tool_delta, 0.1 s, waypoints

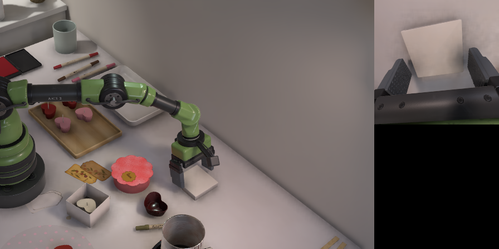R 109 1124 1092, 14 98 -15, -74 0 -67, 94. Camera 1157, 5 66 75, 100 -8 0

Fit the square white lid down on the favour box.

R501500512500500500499
